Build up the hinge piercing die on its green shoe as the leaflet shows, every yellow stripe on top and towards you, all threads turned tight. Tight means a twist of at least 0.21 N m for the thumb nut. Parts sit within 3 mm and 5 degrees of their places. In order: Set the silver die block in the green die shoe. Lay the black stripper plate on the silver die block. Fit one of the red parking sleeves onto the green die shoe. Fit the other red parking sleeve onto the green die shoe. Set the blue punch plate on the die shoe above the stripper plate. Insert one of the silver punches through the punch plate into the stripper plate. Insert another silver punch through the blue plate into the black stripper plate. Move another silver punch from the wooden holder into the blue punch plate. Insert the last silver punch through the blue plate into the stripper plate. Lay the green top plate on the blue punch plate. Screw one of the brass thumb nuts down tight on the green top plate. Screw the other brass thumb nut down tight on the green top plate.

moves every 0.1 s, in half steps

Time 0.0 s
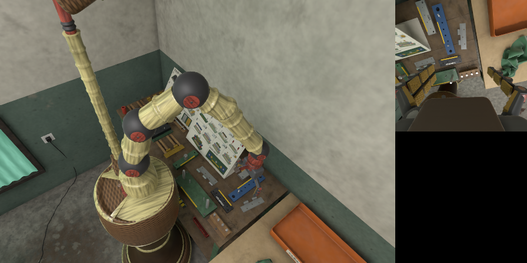C549 R567756397499600500543500410132e498608392

R498496500500500500460
R500502506500500500460
R502510516500498500460
R509530536
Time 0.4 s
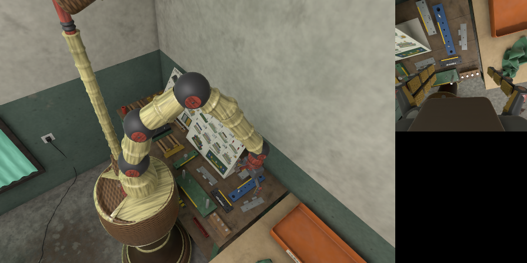C549 R568757398499600500543500410132e499609393

R518548556500496500500
R526568577500494498460
R533580593500492498460
R533588601502490498460
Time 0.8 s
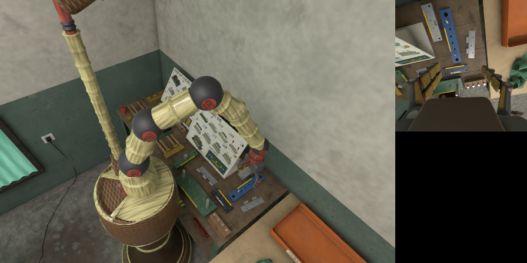C549 R574772414499600499547500412104e510618401

R533590603502488498460
R533590601502486498463
R535590603502486498500
R535590603502488498500
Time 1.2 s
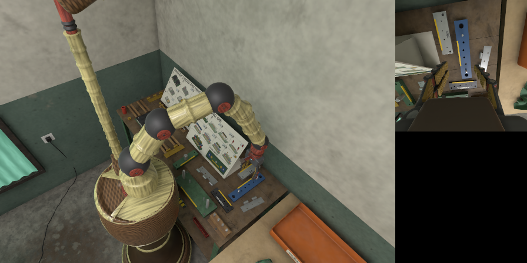C549 R582791435498600499555500416067e522634414

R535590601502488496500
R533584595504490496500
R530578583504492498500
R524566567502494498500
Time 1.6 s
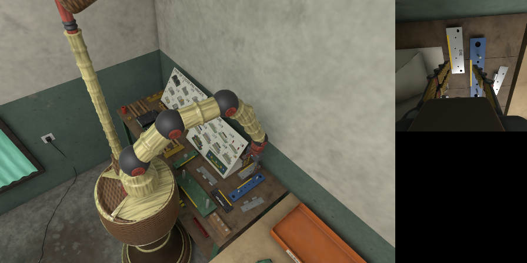C549 R589809453499600499560500420062e530653427

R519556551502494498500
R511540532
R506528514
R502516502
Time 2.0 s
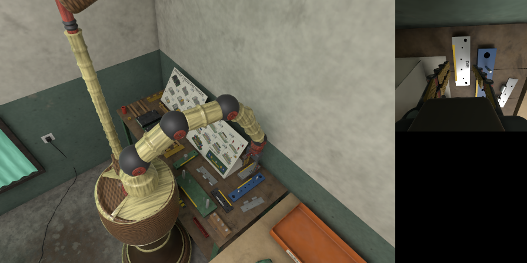C549 R591817459499600499561500421062e533663432

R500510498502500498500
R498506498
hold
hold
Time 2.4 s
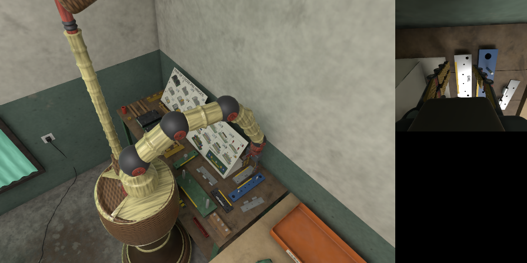C549 R591819460500600500561500421062e533665432

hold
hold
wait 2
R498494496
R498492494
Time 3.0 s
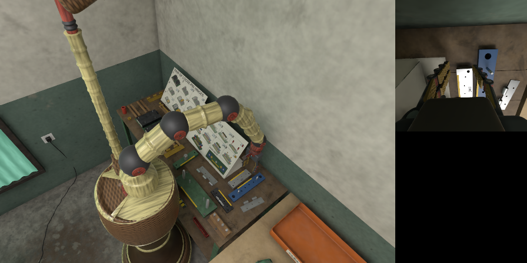C549 R591819460500600500561500421062e533665432

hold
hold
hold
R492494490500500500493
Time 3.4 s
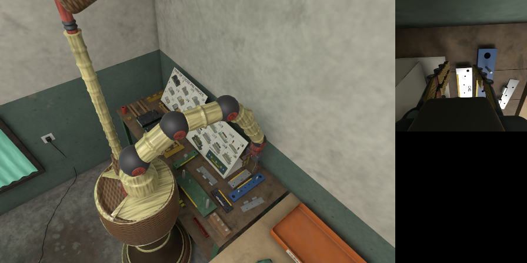C549 R591818459500600500561500421062e533664432

R481488479500498500500
R465478459
R450470445500496500500
R440468442500498500500
